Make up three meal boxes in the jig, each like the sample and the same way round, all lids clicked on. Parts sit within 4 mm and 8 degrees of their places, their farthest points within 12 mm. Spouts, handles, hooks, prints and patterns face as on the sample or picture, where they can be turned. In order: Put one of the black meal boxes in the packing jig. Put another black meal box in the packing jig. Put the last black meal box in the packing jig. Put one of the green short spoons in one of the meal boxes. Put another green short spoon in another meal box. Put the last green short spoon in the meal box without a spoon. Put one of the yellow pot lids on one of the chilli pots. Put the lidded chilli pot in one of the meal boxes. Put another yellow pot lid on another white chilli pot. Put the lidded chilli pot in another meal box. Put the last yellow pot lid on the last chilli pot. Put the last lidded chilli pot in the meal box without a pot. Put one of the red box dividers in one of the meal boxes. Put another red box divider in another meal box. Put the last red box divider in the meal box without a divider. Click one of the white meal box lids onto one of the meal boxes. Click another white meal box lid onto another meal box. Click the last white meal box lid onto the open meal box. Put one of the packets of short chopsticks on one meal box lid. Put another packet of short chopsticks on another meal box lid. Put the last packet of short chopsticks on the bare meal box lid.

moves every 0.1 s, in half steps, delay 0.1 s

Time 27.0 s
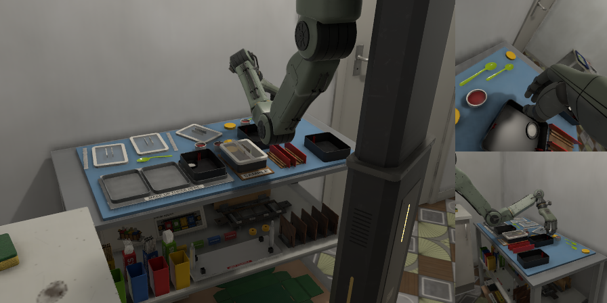C526 R534668671500600499591500542016t519539648i531574650m508574650r486549580e533641578

hold
R500500500
hold
R500506500
R500516500
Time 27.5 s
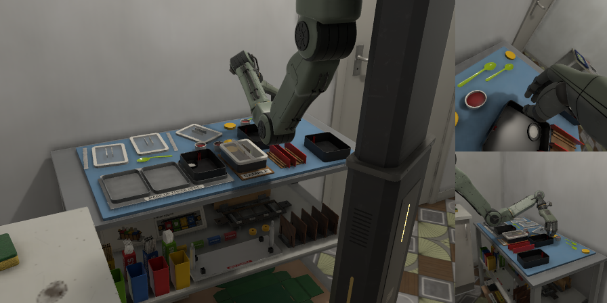C526 R534669672500600500591500542016t519539648i531574650m508574650r486549580e533641578

R501528498
R501532498
R500534500
R500532500
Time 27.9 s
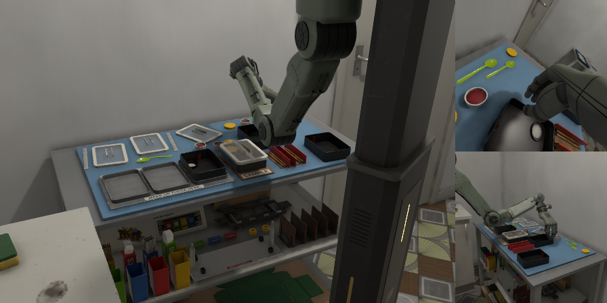C526 R534675672500600500591500542016t519539648i531574650m508574650r486549580e533642577

R500530500
R500528500
R500522500
hold
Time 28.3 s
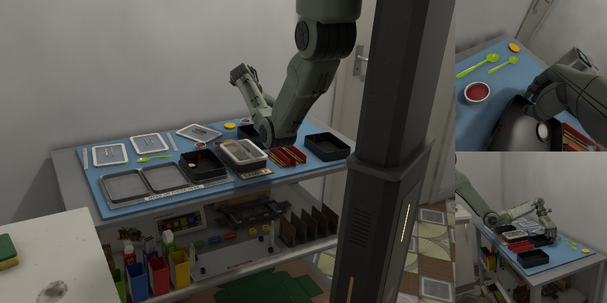C526 R534681672500600500591500542016t519539648i531574650m508574650r486549580e534643575

hold
Ri500498500m500499500
Rt500504500i500495500m500496500
Ri500494500m500495500
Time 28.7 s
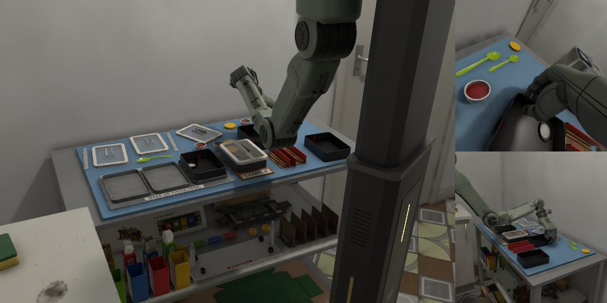C526 R534683672500600500591500542015t519539648i531573650m508573650r486549580e534643575

Rt500504500i500494500m500495500
Rt500504500i500494500m500495500
Rt500504500i500494500m500495500
Rt500504500m500495500
